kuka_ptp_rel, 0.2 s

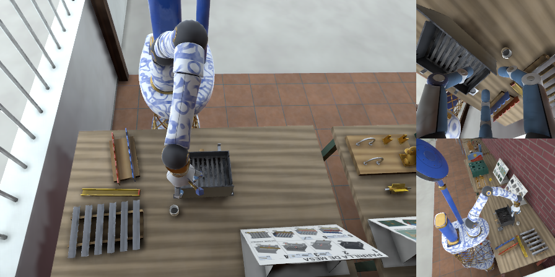R joints -28 38 -33 93 28 59 64, 546 60 202, -5 7 -100, 19 -98 -8, 53, tips 0 -34 147, 30 17 146, -30 17 147. Torso joints 561. Base. Camera 868 75 1114, -48 8 -87, 6 100 6

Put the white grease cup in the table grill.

PTP_REL {A1 6.45, A2 6.65, A3 2.29, A4 -8.49, A5 0.85, A6 3.21, A7 -5.82}
GRIP(52.5)
